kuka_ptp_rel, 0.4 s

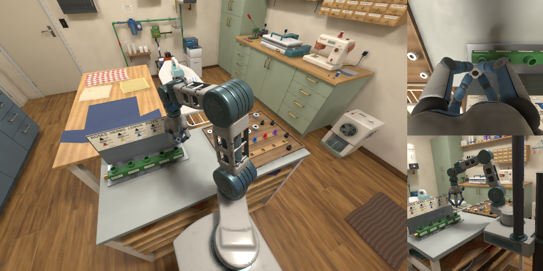R joints 24 -43 7 107 1 65 -27, 538 47 148, 0 -1 -100, 70 72 0, 22, tips 0 -19 156, 20 0 157, 0 22 157, -21 0 157. Torso joints 590. Base. Head -23 46. Camera 14 132 703, 64 -27 -72, -39 -92 0

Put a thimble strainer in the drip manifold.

PTP_REL {A1 -10.02, A2 -0.18, A3 4.26, A4 -5.37, A5 0.05, A6 1.13, A7 10.15}
GRIP(6.8)
